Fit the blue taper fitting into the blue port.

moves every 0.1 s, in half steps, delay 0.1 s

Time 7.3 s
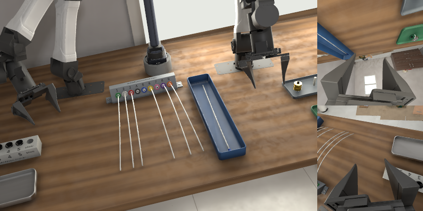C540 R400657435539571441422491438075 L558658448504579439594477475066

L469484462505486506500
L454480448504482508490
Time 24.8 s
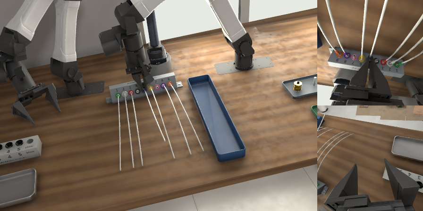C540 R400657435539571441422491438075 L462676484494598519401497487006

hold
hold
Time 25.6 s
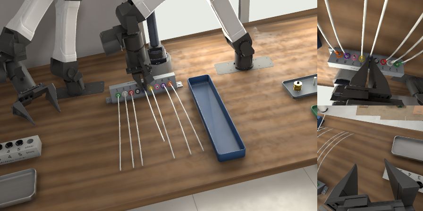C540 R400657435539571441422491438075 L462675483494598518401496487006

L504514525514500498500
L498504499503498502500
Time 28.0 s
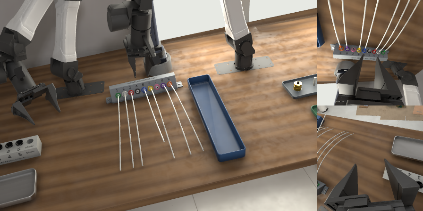C540 R400657435539571441422491438075 L463656477473596510405475482035

hold
hold
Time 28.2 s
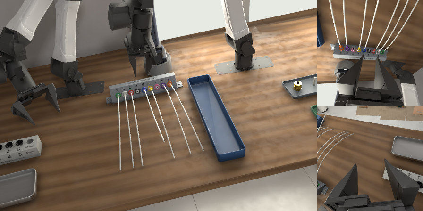C540 R400657435539571441422491438075 L463655476472596510405474481035

hold
hold
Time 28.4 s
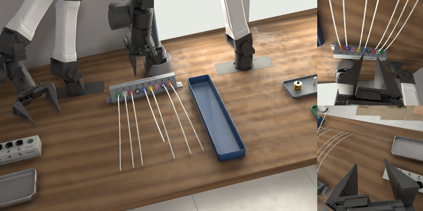C540 R400657435539571441422491438075 L463655476472596510405474481035

hold
hold
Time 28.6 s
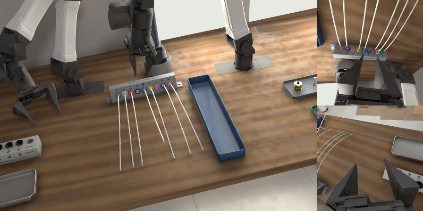C540 R400657435539571441422491438075 L463655476472596510405474481035

hold
hold
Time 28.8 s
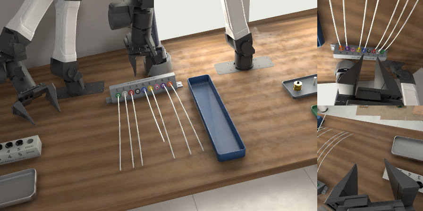C540 R400657435539571441422491438075 L463655476472596510405474481035

hold
hold
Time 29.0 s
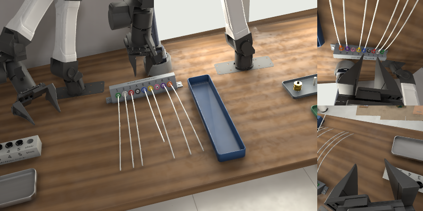C540 R400657435539571441422491438075 L463655476472596510405474481035

done
